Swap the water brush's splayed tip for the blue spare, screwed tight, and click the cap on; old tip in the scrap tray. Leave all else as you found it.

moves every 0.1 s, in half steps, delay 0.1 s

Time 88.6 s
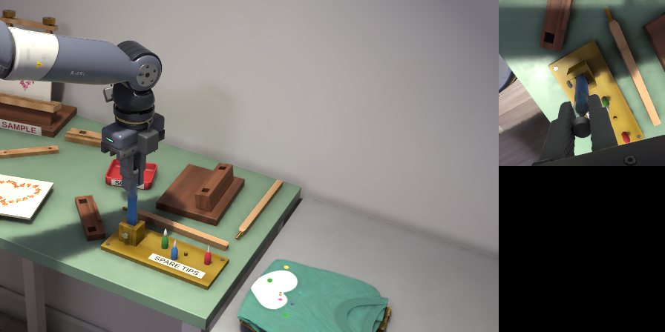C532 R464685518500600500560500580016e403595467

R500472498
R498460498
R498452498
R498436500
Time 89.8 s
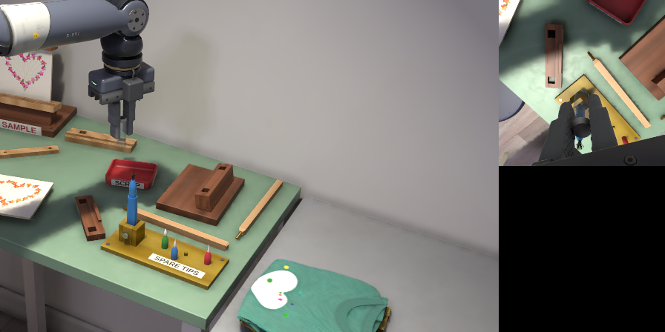C532 R454672542500600499579501562016e399601479

R469554570502534500500
R479572551502534500500
R488588529502534500500
R495594510502534500500
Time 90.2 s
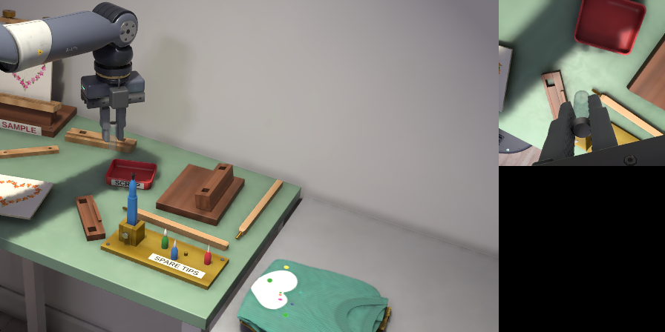C532 R449687554500600499592501539016e399613487

R498596500500532500500
R500596500500530498500
R500578500500524498500
R498558498500520500500
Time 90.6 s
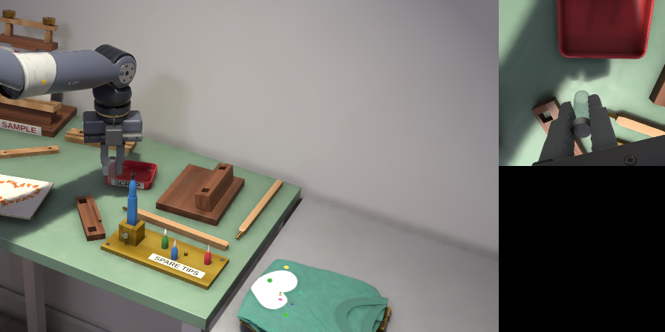C532 R449707554500600499598500518016e400620490

R500536498502512500500
R500518498
R500508498
hold
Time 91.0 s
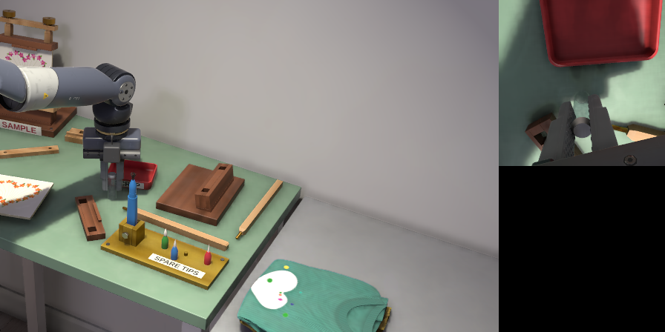C532 R449713554500600500599500513016e401623490

hold
R498498498500500500516
hold
hold
